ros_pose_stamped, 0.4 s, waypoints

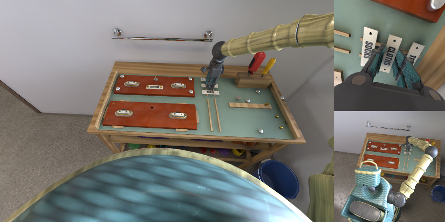R 830 -101 39, -1 -1 -100, 99 17 -1, 29. Base. Camera 121 15 700, 55 13 -82, 22 -97 0
pose: {position: {x: 0.8304, y: -0.1011, z: 0.0389}, orientation: {x: -0.643, y: -0.765, z: 0.005, w: 0.001}}
gripper: {position: 0.0292}
base: {forward: 0.0000, left: 0.0000, turn_left: 0.000}

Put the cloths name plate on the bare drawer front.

pose: {position: {x: 0.7958, y: -0.0677, z: 0.0867}, orientation: {x: -0.644, y: -0.765, z: 0.007, w: 0.003}}
gripper: {position: 0.0000}
